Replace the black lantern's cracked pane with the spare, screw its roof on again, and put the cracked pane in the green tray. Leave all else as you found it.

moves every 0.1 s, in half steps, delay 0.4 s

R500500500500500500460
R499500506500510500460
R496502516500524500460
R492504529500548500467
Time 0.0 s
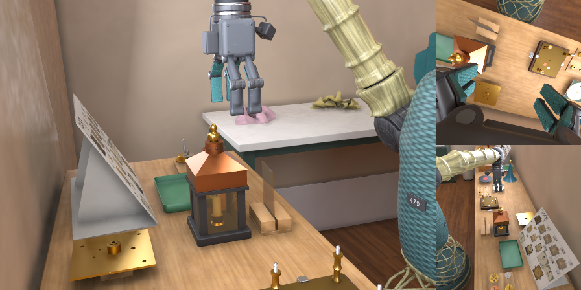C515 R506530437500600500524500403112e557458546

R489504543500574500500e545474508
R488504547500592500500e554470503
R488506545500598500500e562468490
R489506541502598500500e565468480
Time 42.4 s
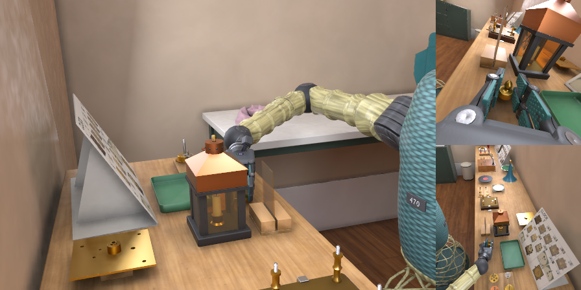C515 R513601511499532405400500501026e586570661

hold
hold
R502490500
R502478500
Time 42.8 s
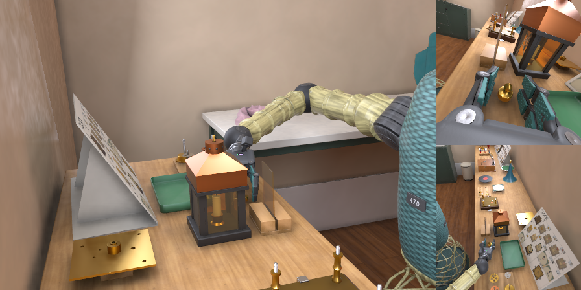C515 R513601511499533406400500501049e586569660

R500454498
R500430498501498504500
R501422496512488530500
R499424492523476557500
R496434483528468568500
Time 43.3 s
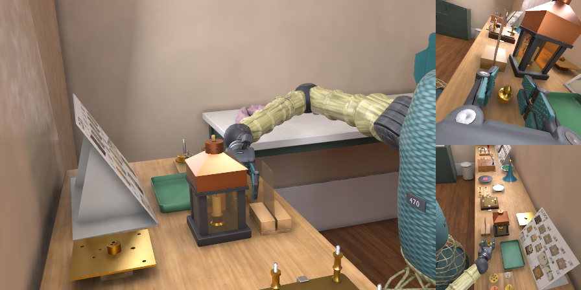C515 R513600511499533406400500501049e587570661

R492444481527464570500
R491448479528460568500
R491452479528456564500
R491458475529454560500e452422466
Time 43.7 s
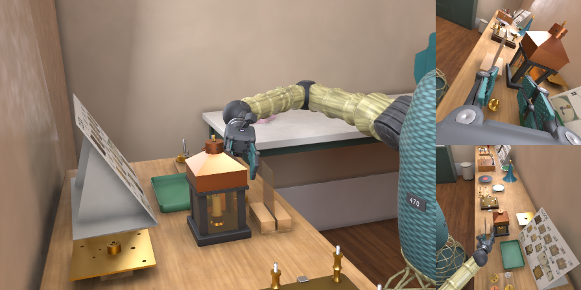C515 R513585511499539408401484494049e584565660

R491460475529450558500
R489464474527446556500
R489462472527444554500
R489464472528442550500
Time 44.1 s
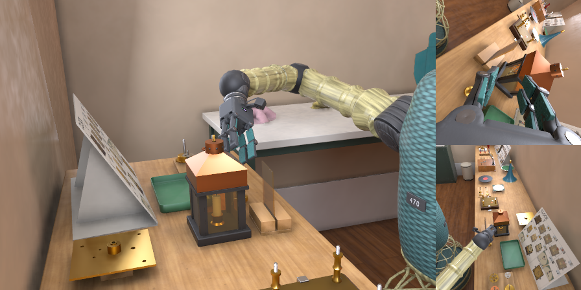C515 R511571506500560420434440455049e574547654

R488466470528438548500
R488468470529436544500e455434440
R488470470529434540500e454440436
R486470468528432536500e454442432
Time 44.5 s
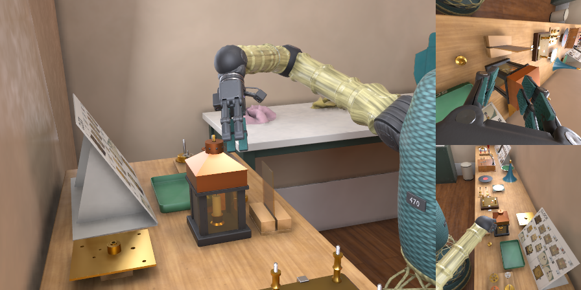C515 R508563501500576435488435425049e564530644

R486470466528430532500e457444428
R486470464529428528500e457446424
R485470462527426526500e458452420
R481468459528424522500e456456416
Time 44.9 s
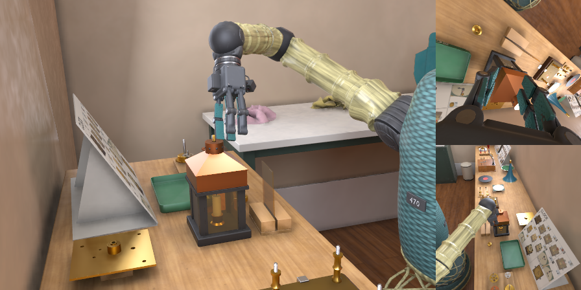C515 R506555494500588453547459422049e554515631

R481470457528424516500e455460410
R480474451529426512500e455464406
R480478449525432509500e459470406
R483490460520448504500
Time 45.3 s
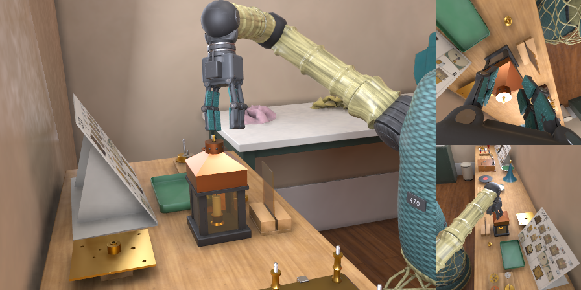C515 R503549488501596471585484449049e544503614

R489500474512466502500
R495504489506484501500
hold
hold
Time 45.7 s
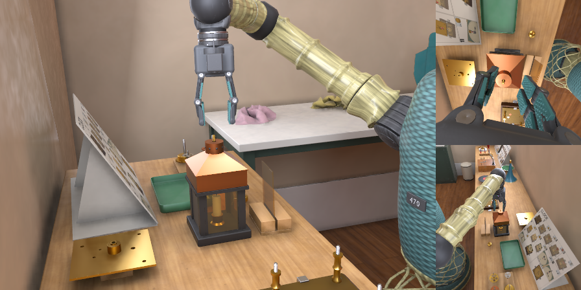C515 R497542476501600494600500509049e534495594

hold
hold
R500514498500500500504
R502530498
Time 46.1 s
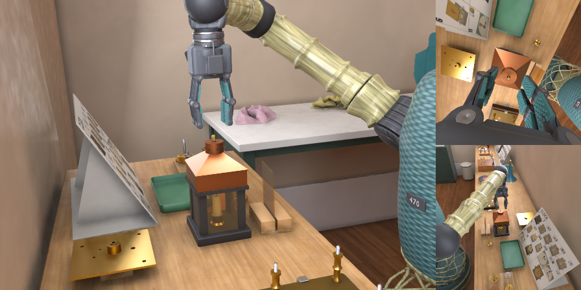C515 R496543473501600501597499525049e532494587

R500550498500498500500e487522506
R500558500e485526508
R502548500
R502528500
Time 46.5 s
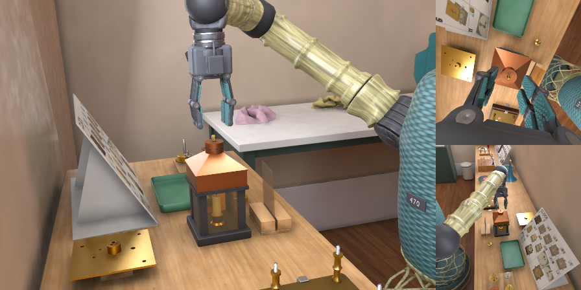C515 R496543473500600500597500524049e532494587

R502512498
hold
hold
R500500500
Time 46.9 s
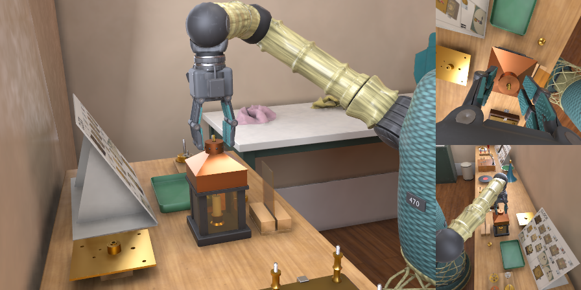C515 R496555473500600500597499525054e529498588

R500500500500500500460
R500500500500500500460
R500500500500500500460
R500500498500500500462
hold
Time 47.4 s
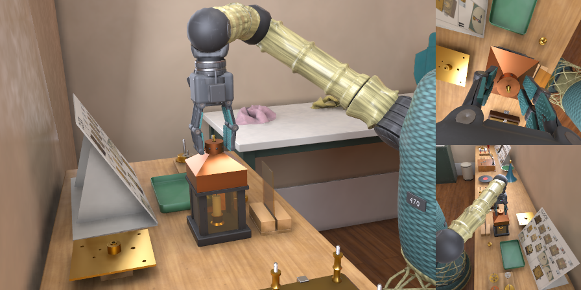C515 R496557473500600500597500525054e529499589

hold
R502498500
R502492500
R500472500
R500450498
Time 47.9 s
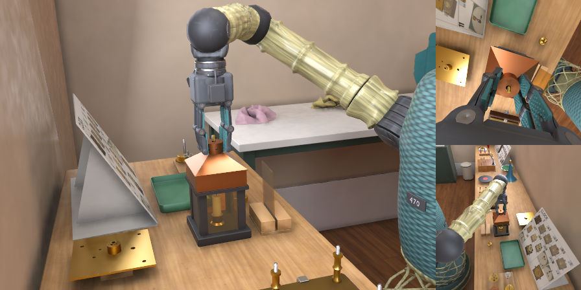C515 R496557473500600500597500525035e529499589

R502432498e511482495
R502422498e511480493
R499416492e514472486
R497410479e512466471
R496418455e504464450
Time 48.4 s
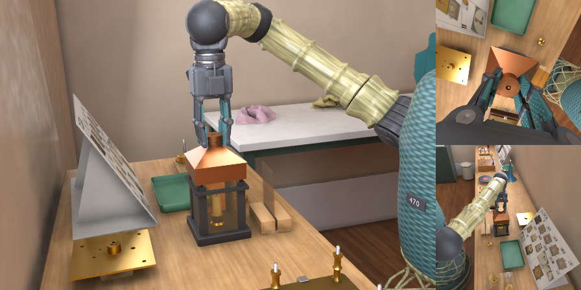C515 R496551473501600500597499525035e530496588

R490440434e495468429
R484480415e484480419
R483514409e476492418
R485542413e473504426
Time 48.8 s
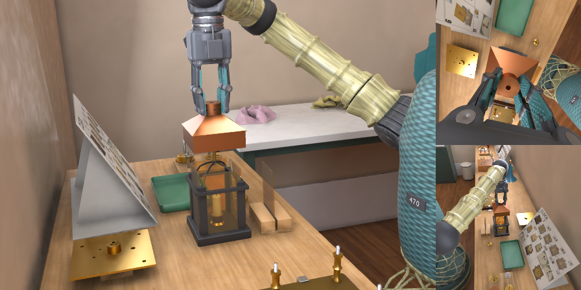C515 R496535472501600500597499525035e533491584

R488560422e474514436
R488572434e472520448
R489580442e473524456
R492586451e473528462
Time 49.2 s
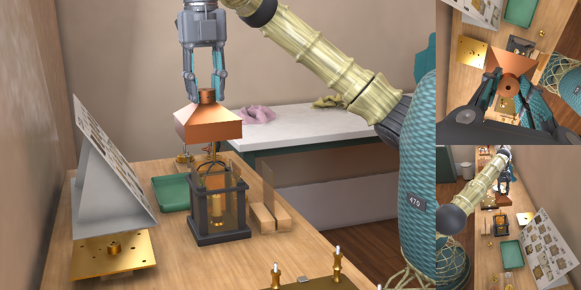C515 R493527454501600501597499525035e530486567

R493592459e474532468
R494594467e475532475
R495596473e474534479
R497598479e476536485
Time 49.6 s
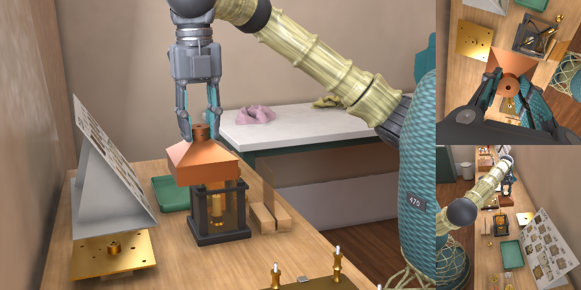C515 R490542438500600501597499525035e523490554

R498596488e477536489
R501584494e481532494
R501568496e484526496
R502544498
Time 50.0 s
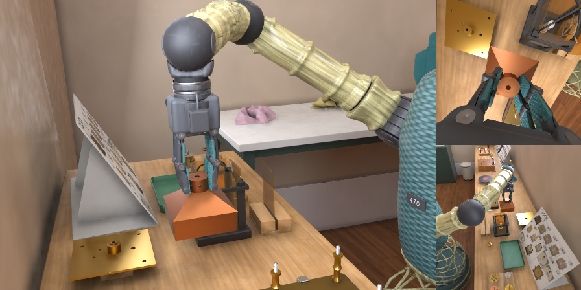C515 R488563430500600501597500525035e518497547

R502524500
R502514500
R500510500
R500506500
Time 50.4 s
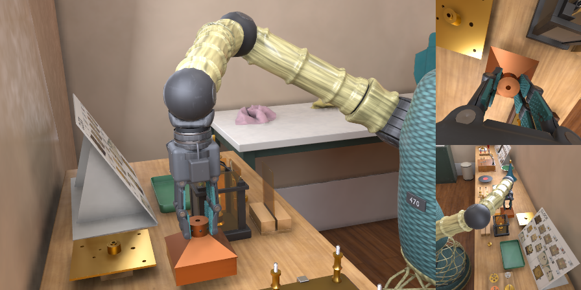C515 R488582428500600500597500525035e513504544

hold
hold
R500500500500500500515
hold
